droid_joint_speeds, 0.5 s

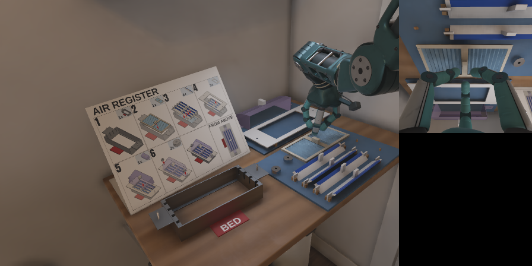R joints 14 21 67 -36 -85 -80, 496 -157 70, 15 3 -99, 31 95 8, 25, tips 0 -21 152, 18 10 152, -18 11 152. Torso joints 841. Base. Camera -96 422 525, 83 -27 -49, -37 -92 -12

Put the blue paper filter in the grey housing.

[0.00, 0.10, -0.42, -0.03, 0.25, 0.19, 0.83, 0.000, 0.000, 0.000, 0.000, 0.000, 0.000, 0.000, 0.000, 0.000, 0.000, 0.000, 0.000, 0.000]
